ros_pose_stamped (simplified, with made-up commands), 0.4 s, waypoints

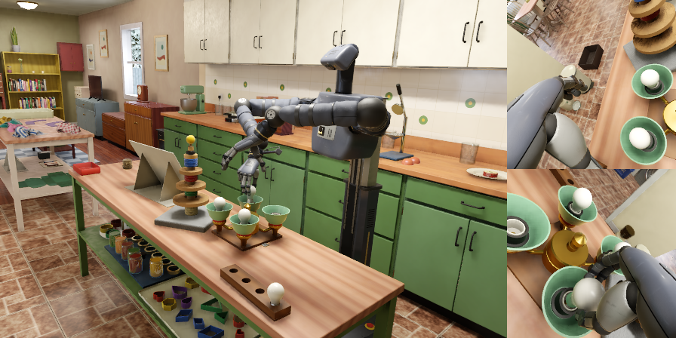R 448 -67 157, -1 -1 -100, 80 60 -1, 39, tips 14 18 124, 24 72 125, 6 72 125, -10 43 56, -22 42 51. L 573 141 317, 0 0 -100, -83 56 0, 96, tips 15 22 117, 21 -116 118, 4 -117 119, -12 -117 116, -28 -112 97. Base. Camera 1110 1330 663, -42 -87 -26, -90 43 3
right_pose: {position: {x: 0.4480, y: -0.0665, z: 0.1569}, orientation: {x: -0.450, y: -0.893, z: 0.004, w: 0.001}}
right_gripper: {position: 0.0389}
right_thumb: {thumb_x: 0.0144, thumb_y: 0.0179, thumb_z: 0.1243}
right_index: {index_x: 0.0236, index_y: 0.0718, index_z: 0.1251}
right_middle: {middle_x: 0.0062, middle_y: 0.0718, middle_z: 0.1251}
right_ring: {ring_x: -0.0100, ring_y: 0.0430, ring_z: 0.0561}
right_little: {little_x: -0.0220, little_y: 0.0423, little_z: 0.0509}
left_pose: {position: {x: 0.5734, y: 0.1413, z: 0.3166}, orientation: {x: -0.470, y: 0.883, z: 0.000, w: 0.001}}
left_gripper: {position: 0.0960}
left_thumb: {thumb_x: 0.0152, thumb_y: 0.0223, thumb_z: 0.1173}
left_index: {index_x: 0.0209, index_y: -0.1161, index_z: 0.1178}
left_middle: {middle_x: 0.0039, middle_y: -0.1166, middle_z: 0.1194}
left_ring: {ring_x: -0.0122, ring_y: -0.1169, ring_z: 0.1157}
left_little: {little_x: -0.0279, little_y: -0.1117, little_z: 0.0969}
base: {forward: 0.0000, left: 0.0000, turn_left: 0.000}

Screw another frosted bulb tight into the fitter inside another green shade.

right_pose: {position: {x: 0.4478, y: -0.0663, z: 0.1472}, orientation: {x: -0.449, y: -0.893, z: 0.004, w: 0.001}}
right_gripper: {position: 0.0238}
right_thumb: {thumb_x: 0.0148, thumb_y: 0.0326, thumb_z: 0.1221}
right_index: {index_x: 0.0226, index_y: 0.0658, index_z: 0.1243}
right_middle: {middle_x: 0.0060, middle_y: 0.0633, middle_z: 0.1226}
right_ring: {ring_x: -0.0102, ring_y: 0.0425, ring_z: 0.0560}
right_little: {little_x: -0.0215, little_y: 0.0419, little_z: 0.0512}
left_pose: {position: {x: 0.5734, y: 0.1410, z: 0.3167}, orientation: {x: -0.470, y: 0.883, z: 0.000, w: 0.001}}
left_thumb: {thumb_x: 0.0159, thumb_y: 0.0223, thumb_z: 0.1169}
left_index: {index_x: 0.0209, index_y: -0.1165, index_z: 0.1180}
left_middle: {middle_x: 0.0039, middle_y: -0.1166, middle_z: 0.1193}
left_little: {little_x: -0.0284, little_y: -0.1133, little_z: 0.0952}
base: {forward: 0.0000, left: 0.0000, turn_left: -0.001}
